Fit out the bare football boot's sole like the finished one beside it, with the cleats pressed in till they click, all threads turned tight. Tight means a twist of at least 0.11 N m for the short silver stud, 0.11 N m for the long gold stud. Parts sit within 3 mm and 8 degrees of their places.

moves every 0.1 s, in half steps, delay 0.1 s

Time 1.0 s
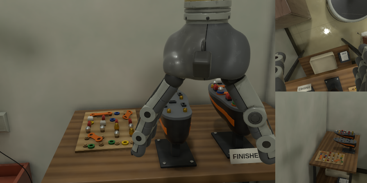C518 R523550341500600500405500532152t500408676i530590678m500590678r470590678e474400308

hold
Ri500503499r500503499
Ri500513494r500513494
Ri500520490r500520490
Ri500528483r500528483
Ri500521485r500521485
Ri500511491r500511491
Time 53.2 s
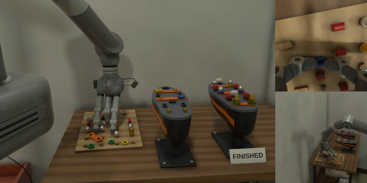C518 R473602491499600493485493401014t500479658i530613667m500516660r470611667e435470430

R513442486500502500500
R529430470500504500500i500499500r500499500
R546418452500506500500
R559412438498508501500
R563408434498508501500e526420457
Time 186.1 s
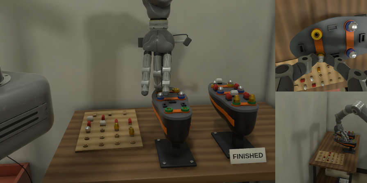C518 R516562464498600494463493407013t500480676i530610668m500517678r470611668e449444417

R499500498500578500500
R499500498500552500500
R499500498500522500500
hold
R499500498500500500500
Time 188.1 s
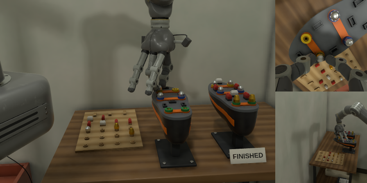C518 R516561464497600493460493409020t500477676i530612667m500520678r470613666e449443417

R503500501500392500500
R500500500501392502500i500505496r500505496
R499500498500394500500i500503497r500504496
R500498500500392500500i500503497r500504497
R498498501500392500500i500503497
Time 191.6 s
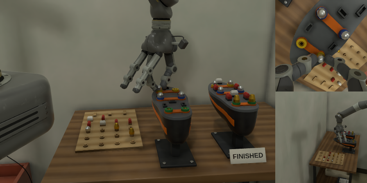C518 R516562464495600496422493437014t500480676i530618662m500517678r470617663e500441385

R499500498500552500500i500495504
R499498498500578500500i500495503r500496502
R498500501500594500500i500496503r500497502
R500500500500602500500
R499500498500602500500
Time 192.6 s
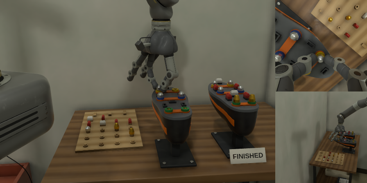C518 R516562464497600505459494591014t500479676i530611668m500516678r470610668e487433389

R498500501502602499500
R498500501502604499500
R500500500500604500500
R500500500500602500500
R500500500499604498500e460498523
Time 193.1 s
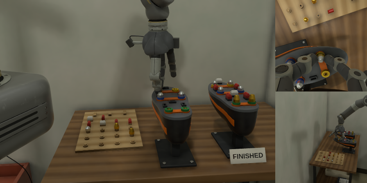C518 R516562464503600505555494584014t500480676i530611668m500516678r470610668e476430395

R500500500499606498500
R500500500500608500500
R500500500500608500500
R500500500499608498500
R500500500499606498500
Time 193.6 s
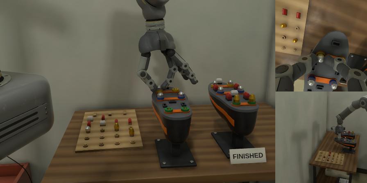C518 R516562464506600500600494506014t500480676i530611668m500517678r470610668e465432403

R500500500499606498500
R500500500500608500500
R500500500502608499500
R500500500499606498500
R500500500499606498500
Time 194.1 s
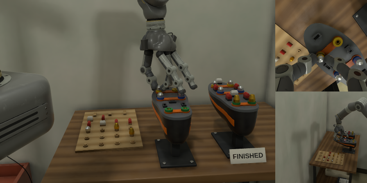C518 R516562464504600494556493417014t500480676i530611668m500517678r470610668e456437411

R500500500500608500500
R500498500500608500500
R499500498500606500500
R499500498499606498500
R500500500499600498500
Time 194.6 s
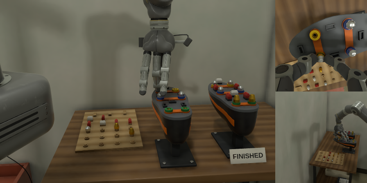C518 R516562464497600494457493410014t500480676i530611668m500517678r470610668e449444417

R500500500500584500500e488514511
R499500498500560500500
R499500498500528500500
hold
hold
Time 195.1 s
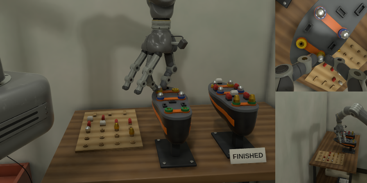C518 R516562464495600496421493438014t500480676i530611668m500517678r470610668e447446419

Rt500502499m500498499
Rt500501500m500499500
R500500500t500499500m500501500
Rt500497500m500503500
hold
Rm500502500
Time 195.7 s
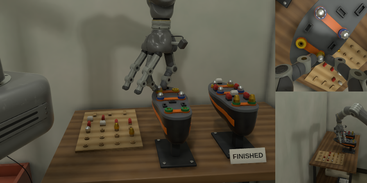C518 R516562464495600495422493438018t500477676i530611668m500519678r470610668e447446419

Rt500498500
hold
R500498500500490500500
R500496500500464500500
R502494499500438500500i500503498m500501500r500503498
R502496499500414500500t500501500i500508494r500509494
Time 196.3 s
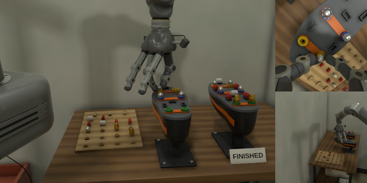C518 R516561464496600494441493420020t500476676i530611668m500520678r470611667e449444418

R500498500500398500500i500511492r500511492
R500500500500392500500i500510492r500509493
R500500500500392500500r500506495
R500500500500394500500i500503497
R500498500499394503500i500502498r500502498
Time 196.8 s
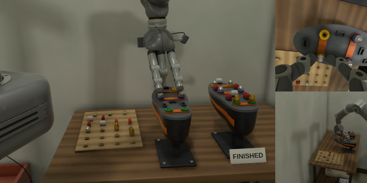C518 R516561464503600494546493411020t500477676i530623658m500521678r470624658e454438412

R500500500499392503500
R500500500500392500500
R499500498500394500500r500501499
R497498499500394500500
R500500500501394502500
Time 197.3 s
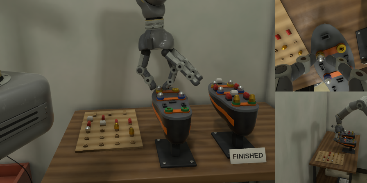C518 R516561464507600499600493495020t500477676i530624657m500521678r470624657e462432405

R500500500501394502500
R502500499500394500500
R500498500500392500500
R500500500499392503500
R502500499499394503500
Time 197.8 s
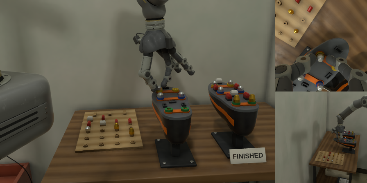C518 R516561465504600504563494577020t500477676i530624657m500521678r470624657e473430396

R502500499500396500500
R499500498500398500500
R499500498499398503500
R500500500499398503500
R501500502500398500500
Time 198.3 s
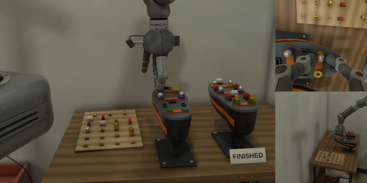C518 R516561464498600505470494595020t500477676i530624657m500521678r470624657e485431390

R500500500500398500500
R500500500501398502500
R502500499501398502500
R502500499500400500500
R498502501500400500500
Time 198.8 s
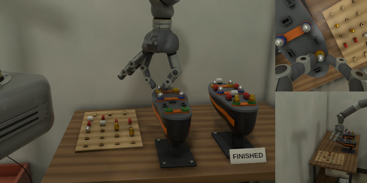C518 R516561464494600501402494518020t500477676i530624657m500521678r470624657e494436386

R499502503500398500500
R500504500498398501500t500502500m500499500e526524497
R502502499500410500500t500505500m500495500
R500504500500426500500
R498502501500454500500t500499500m500495500
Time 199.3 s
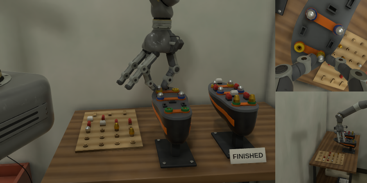C518 R516562464495600496418494443015t500480676i530624657m500518678r470624657e500441385

R498502501500482500500t500502499m500498499
Rt500504498i500496504m500496498r500495504
Rt500504499i500493506r500493506
Rt500504499i500493506r500493506
R500500500500522500500r500493505
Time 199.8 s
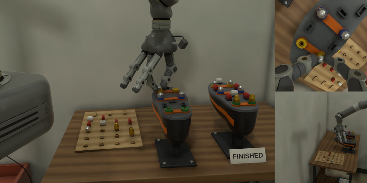C518 R516562464495600496423494437014t500480676i530619662m500517678r470619662e500441385

R499500498500550500500i500496503r500493505
R499500498500576500500r500494504
R500500500500594500500
R500500500500600500500i500497502
R498500501500602500500
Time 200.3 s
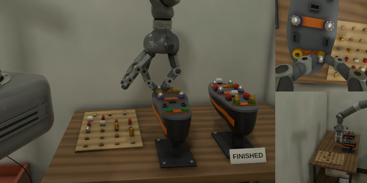C518 R516562464494600501401494514014t500480676i530614666m500517678r470611667e496438386

R498500501500604500500i500497502
R498500501500604500500
R500500500500602500500
R500500500500602500500
R498500501500604500500
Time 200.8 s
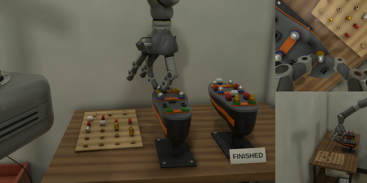C518 R516562464496600505450494586014t500480676i530612667m500517677r470611667e488433389

R498500501499604498500
R498500501499602498500
R500500500502602499500
R500500500502602499500i500498501r500499501
R500500500500604500500
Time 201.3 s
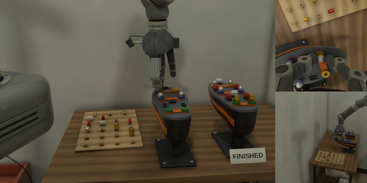C518 R516562464503600505553494584014t500480676i530611668m500517678r470611667e476430395

R501500502499606498500
R500500500499608498500
R500500500500608500500e465508527
R501500502500608500500
R500500500499610498500
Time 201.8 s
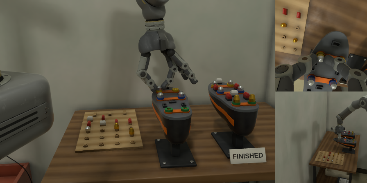C518 R516562464506600500600494507014t500480676i530610668m500517678r470610668e465431403

R500500500499614498500
R500500500499614498500
R502500499500612500500
R500500500502612499500
R500500500499614498500
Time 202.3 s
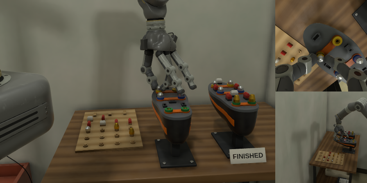C518 R516562464503600494552494415014t500480676i530610668m500517678r470610668e456437411

R500500500499614498500
R500500500500614500500
R501500497500612500500
R499502498500612500500e482522517
R499500498499614498500
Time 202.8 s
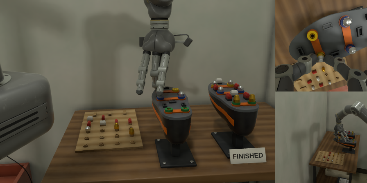C518 R516562464497600494448493415014t500480676i530610668m500517678r470610668e449444417

R499500498499606498500
R500502500500588500500
R499500498500562500500e473528520
R499500498500530500500
hold
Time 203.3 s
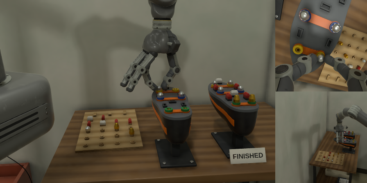C518 R516562465494600498405494470014t500479676i530610668m500517678r470610668e443450422

hold
hold
Rt500503499m500498500
Rt500501500m500499500e494508506
R501500497t500499500m500501500
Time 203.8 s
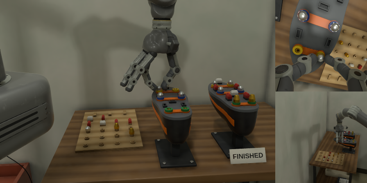C518 R516562465494600498405494469015t500479676i530610668m500517678r470610668e442451423

Rt500497500m500503500
hold
hold
R500498500500490500500i500501499r500501499e495508503
R500496500500464500500e498502501
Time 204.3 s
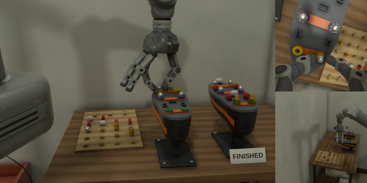C518 R516562464494600497407493463020t500476676i530610668m500520678r470610668e441452423

R498496501500436500500i500507496r500506496
R500496500500412500500i500510493r500510493
R500498500500396500500i500510493m500501500r500510492
R500500500500392500500i500506495r500508494
R500500500500392500500i500505496r500505496
